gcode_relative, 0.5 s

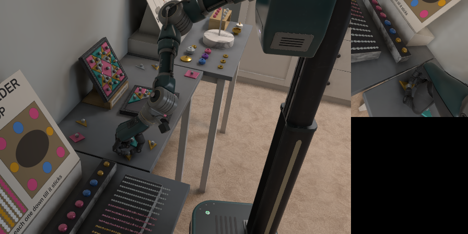R 467 142 803, 4 2 -100, 95 31 5, 1, tips 18 34 106, 19 57 107, 7 43 70, -10 40 62, -21 39 56. Base. Camera 333 1042 1640, -1 -80 -60, -100 -5 8

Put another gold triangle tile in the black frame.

G91 G1 X-3.7 Y-13.0 Z36.9 A0.0 B0.0 C-3.5 S0.0
M100 (middle) 0.0 1.1 -3.5
M100 (ring) 0.1 0.8 -3.1
M100 (little) -0.2 1.1 -1.4
